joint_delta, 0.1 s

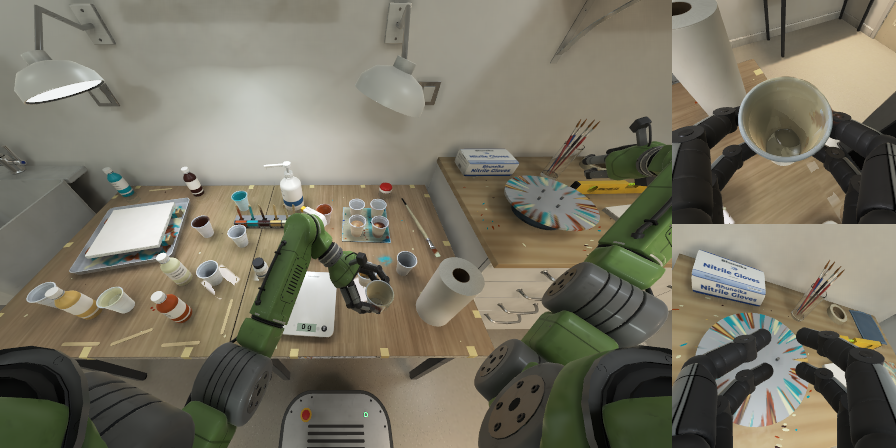R joints 50 36 62 24 46 -79 57, 627 -703 421, 79 -36 -50, -10 -88 47, 22, tips 18 -19 146, 18 19 146, -18 19 146, -18 -19 146. L joints -18 -27 89 44 112 -140 61, 354 -106 201, -41 -71 -57, -87 50 0, 49, tips 18 33 146, 18 -32 146, -18 -30 146, -18 30 146. Torso joints 656. Base. Head 0 48. Camera 114 -4 751, 67 0 -75, 0 -100 0

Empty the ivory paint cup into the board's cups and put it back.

R499504495498499503499499t500500500i500500500m500500500r500500500 L500505497496500500500485t500496499i500506498m500504499r500496499 B499500500
